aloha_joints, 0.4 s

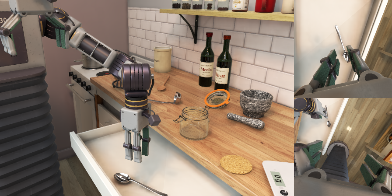R joints 116 20 -91 90 -66 97 -108, 508 18 1307, 0 0 -100, 0 -100 0, 112. L joints 50 33 -46 87 55 -101 56, 637 216 996, 4 -3 -100, 34 -94 4, 33. Torso joints 455. Camera 1140 -193 1421, -70 62 -36, 67 75 0
[0.875, 0.583, -0.807, 1.511, 0.967, -1.766, 0.972, 0.29, 2.019, 0.351, -1.592, 1.578, -1.151, 1.699, -1.892, 1.00, 0.455]

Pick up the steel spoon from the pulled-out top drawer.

[0.900, 0.532, -0.842, 1.419, 0.943, -1.773, 0.998, 0.29, 2.020, 0.352, -1.592, 1.580, -1.150, 1.698, -1.891, 1.00, 0.455]
